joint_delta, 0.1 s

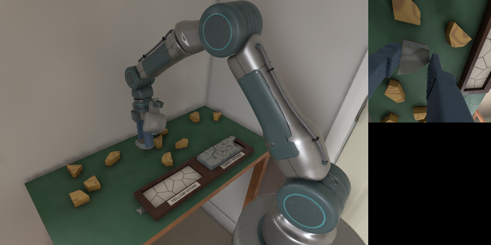R joints 9 36 93 4 62 -76, 566 -74 70, -18 9 -98, -88 43 21, 46. Torso joints 74. Base. Camera 98 477 643, 42 -72 -55, -84 -53 5

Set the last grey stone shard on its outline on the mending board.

R556436571518488568492 B500500500
